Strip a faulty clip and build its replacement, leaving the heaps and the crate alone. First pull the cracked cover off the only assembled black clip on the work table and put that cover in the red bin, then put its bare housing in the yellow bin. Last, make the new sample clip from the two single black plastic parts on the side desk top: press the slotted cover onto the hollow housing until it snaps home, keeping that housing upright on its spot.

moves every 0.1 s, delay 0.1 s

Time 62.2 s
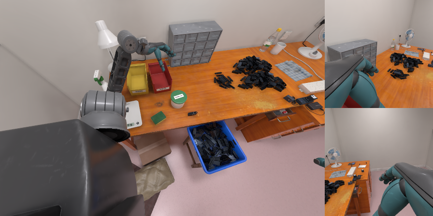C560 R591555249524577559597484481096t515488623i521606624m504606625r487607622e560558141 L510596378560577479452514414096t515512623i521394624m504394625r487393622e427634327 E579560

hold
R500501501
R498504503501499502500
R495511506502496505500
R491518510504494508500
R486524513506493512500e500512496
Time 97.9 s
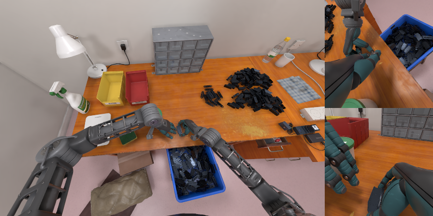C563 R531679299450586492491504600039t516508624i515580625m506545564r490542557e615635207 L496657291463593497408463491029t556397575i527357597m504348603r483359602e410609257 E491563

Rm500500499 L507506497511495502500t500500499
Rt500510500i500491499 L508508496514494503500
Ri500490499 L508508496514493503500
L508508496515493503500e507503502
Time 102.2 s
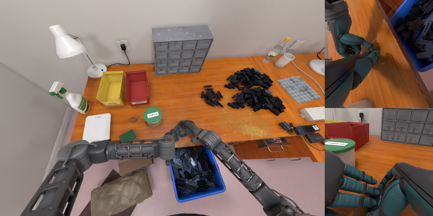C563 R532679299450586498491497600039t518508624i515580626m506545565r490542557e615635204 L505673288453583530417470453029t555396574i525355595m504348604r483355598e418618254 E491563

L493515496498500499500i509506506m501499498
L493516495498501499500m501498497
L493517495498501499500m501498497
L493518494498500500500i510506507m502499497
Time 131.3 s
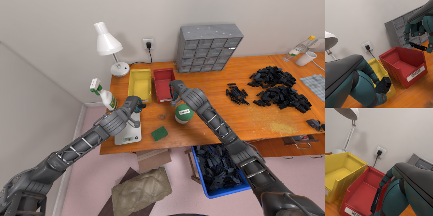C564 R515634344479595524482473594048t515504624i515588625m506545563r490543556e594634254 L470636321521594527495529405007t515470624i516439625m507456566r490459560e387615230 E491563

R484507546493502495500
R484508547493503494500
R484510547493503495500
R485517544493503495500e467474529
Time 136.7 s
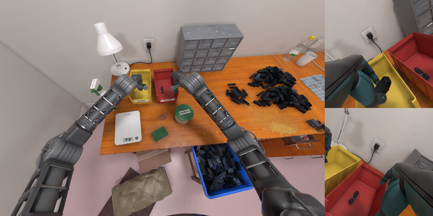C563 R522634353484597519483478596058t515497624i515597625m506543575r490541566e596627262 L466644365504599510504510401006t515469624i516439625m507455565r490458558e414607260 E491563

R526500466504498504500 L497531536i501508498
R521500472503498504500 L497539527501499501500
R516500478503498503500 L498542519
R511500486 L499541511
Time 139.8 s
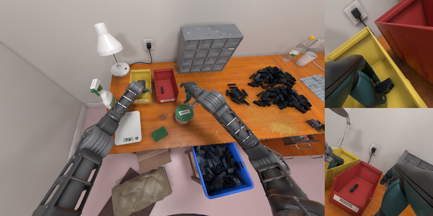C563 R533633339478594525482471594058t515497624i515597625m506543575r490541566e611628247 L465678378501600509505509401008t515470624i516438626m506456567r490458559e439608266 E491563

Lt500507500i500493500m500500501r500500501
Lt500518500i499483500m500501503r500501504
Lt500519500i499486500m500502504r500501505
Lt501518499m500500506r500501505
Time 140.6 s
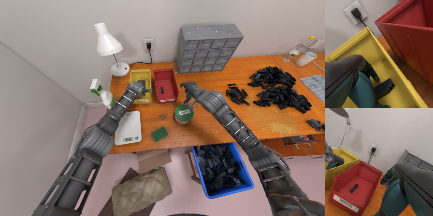C563 R533633339478594525482471594058t515497624i515597625m506543575r490541566e611628247 L465678378501600509505509401040t516494623i515420626m506457574r490459565e439608266 E491563

Lt499498501m500500501
Lt499497501
L500501500500500500500t499496500
Lt499495500
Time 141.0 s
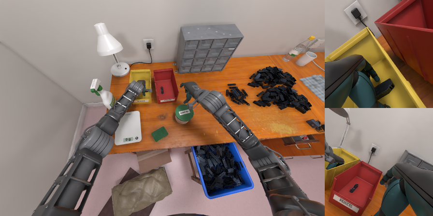C563 R533633339478594525482471594058t515497624i515597625m506543575r490541566e611628247 L465678378501600508505508400039t515493624i515420626m506457574r490459566e439608266 E491563

L499501500t500494500
Lt500494500
Lt500495500
R501500499 L500498500t500496500
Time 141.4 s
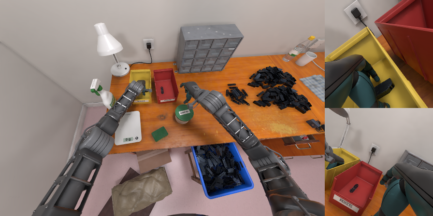C563 R533633339478594525482471594058t515497624i515597625m506543575r490541566e611628247 L465678378501600508505508400034t515488624i515420626m506457574r490459566e439608266 E491563

R503499498 L500490499t500496500
R505499496501501500500 L500478499t500499500
R507499494 L500466498
R509499492501501499500 L500458496t500501500
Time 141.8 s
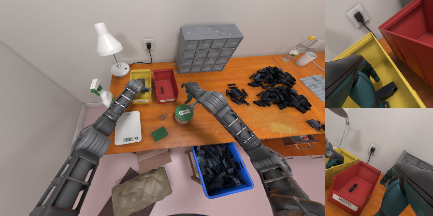C563 R535633338478594526483470594058t515497624i515597625m506543575r490541566e613628245 L465669378501600509505509401031t515485624i515420626m506457575r490459566e433608266 E491563

R512498490502502499500 L501453493t500501500
R514498489502502499500 L501451488
R515498488502502499500 L501453480e473494496
R517498487502502498500 L501459473500501499500e469497491
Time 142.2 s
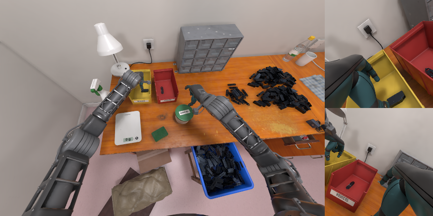C563 R541632333480594529485468593058t515497624i515597625m506543575r490541566e618627239 L465648373501600510505509401032t515486624i515420626m506457575r490459566e422606264 E491563

R518498485502502498500 L501470462503503499500e464505482
R519498485502503499500 L500481453505504498500
R518498485502503499500 L500488448506505498500
R517498486503502499500 L500492447506506497500
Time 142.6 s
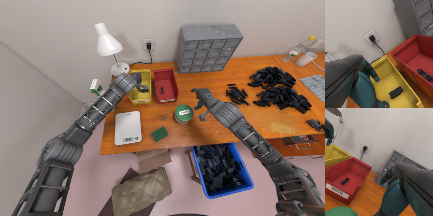C563 R549631327483593533488465593058t515497624i515597625m506543575r490541566e625623231 L465638354504598517500517401032t515486624i515420626m506457575r490459566e406610254 E491563

R516497488503502499500 L500493448507506497500
R515498488502502499500 L500493447507505497500e467506464
R514498489501502499500 L499493447506505498500
R513498490501502499500 L499494448506505498500
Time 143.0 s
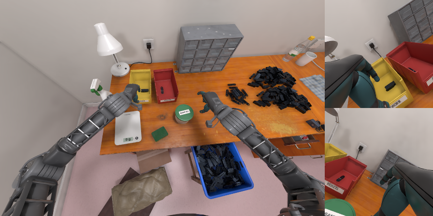C563 R555630322485592536490462592058t515497624i515597625m506543575r490541566e631619223 L465634332509596527493528404032t515486624i515420626m506457575r490459566e391613238 E491563

R512498491502502499500 L500494450506505497500
R510499492 L500494453506505497500
R509499493501501499500 L500494458505504498500
R508499494501501499500e505494490 L500495465504504499500e482490474
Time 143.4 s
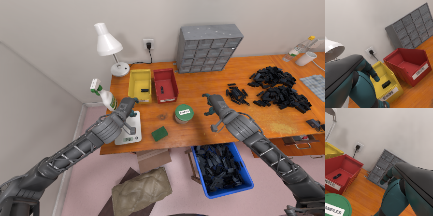C563 R560629318487591539491460591058t515497624i515597625m506543575r490541566e633617216 L465631312514593535488537408032t515486624i515420626m506457575r490459566e381613222 E491563

R507500496501501499500e504495492 L500496472504503499500
R506500498 L500497479503502499500
L500499489
R501500500
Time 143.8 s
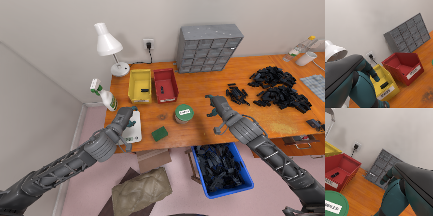C563 R562629317488591540492459591058t515497624i515597625m506543575r490541566e635615213 L465629303516591539485541410032t515486624i515420626m506457575r490459566e377609215 E491563

hold
hold
hold
hold
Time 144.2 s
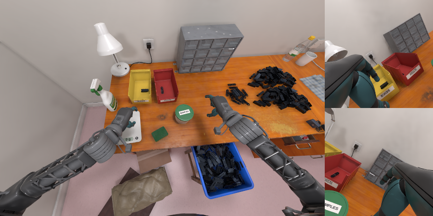C563 R562629317488591540492459591058t515497624i515597625m506543575r490541566e635615213 L466629303516591539485541410032t515486624i515420626m506457575r490459566e377609215 E491563

E487497
E461491
E430485
E410481
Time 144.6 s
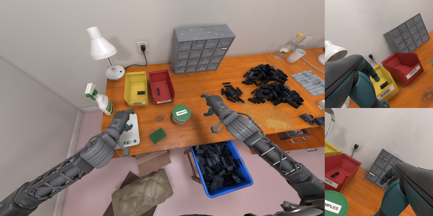C562 R551629324483591538480459589058t515497624i515597625m506543575r490541566e636615230 L457630297511591541497541409032t515486624i515420626m506457575r490459566e380610199 E484561

E410481
E432486
hold
hold
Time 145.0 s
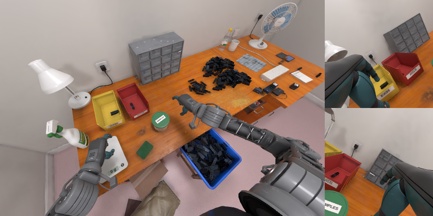C558 R520631334472591530453459578058t515497624i515597625m506543575r490541566e630617272 L439631279497591542526541413032t515486624i515420626m506457575r490459566e397611161 E465558

hold
hold
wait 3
E491498
E469494
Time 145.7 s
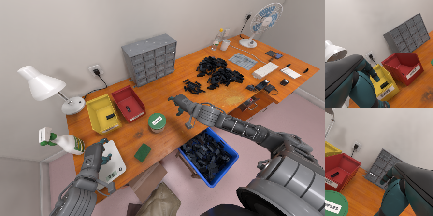C558 R518631334471591530451459577058t515497624i515597625m506543575r490541566e629617275 L438631277497591542528541413032t515486624i515420626m506457575r490459566e399611159 E464557

E447489
E440488
E455491
hold
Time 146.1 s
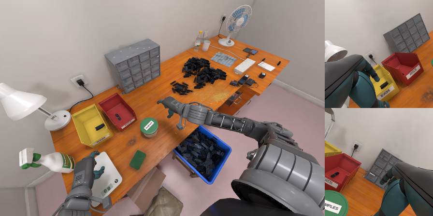C555 R497631335466591523437459566058t515497624i515597625m506543575r490541566e618617299 L430632263488591540545541421032t515486624i515420626m506457575r490459566e415612139 E453555

hold
hold
hold
hold
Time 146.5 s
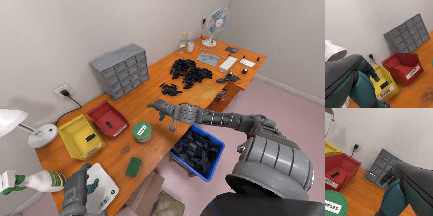C555 R491632334465591521433459562058t515497624i515597625m506543575r490541566e614618305 L428632259486591540549541423032t515486624i515420626m506457575r490459566e421612135 E450554

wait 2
B500498499
B500495498
B499491496
B499487494
B500483492
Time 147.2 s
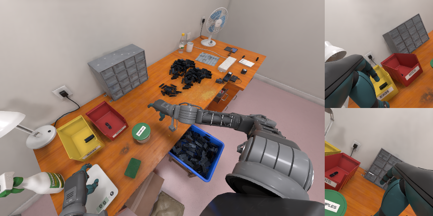C555 R491632334465591521433459562058t515497624i515597625m506543575r490541566e615618306 L428632259486591540549541423032t515486624i515420626m506457575r490459566e421612136 E450554

B499479491
B498476489
B499472487
B500468486
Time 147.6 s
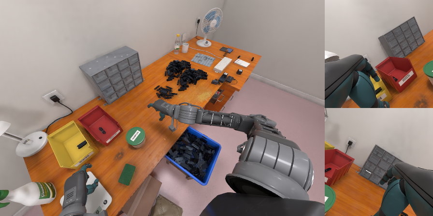C555 R491632334465591521433459562058t515497624i515597625m506543575r490541566e616617306 L428632259486591539549541423032t515486624i515420626m506457575r490459566e421612137 E450554

B500464485
B500461483
B500458481
B501454479
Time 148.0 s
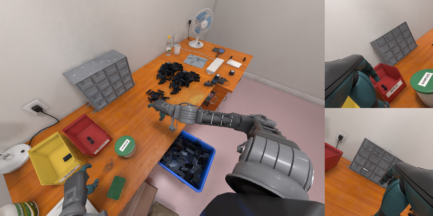C555 R491632334465591521433459562058t515497624i515597625m506543575r490541566e617618306 L428632259486591539549541423032t515486624i515420626m506457575r490459566e422612137 E450554

B502451478
B503447477
B504444476
B505442475
